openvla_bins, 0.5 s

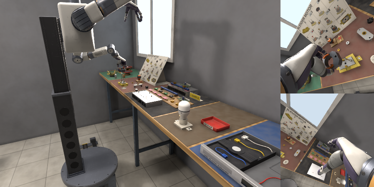R -58 -552 1240, 3 95 32, 91 -15 38, 96, tips 15 -12 123, 21 106 124, 4 106 125, -13 107 122, -28 104 102. L -182 -245 1627, -6 89 45, -86 18 -47, 35, tips 16 -12 125, 16 -79 125, 7 -45 63, -10 -43 56, -22 -42 51. Camera 1237, -3 -95 -31

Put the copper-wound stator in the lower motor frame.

128 128 128 128 128 128 255 128 128 128 128 128 128 128 128 128 128 128 128 128 128 128 130 140 125 128 143 132 52 128 128 128 128 128 128 128 128 128 128 128 128 128 128 128
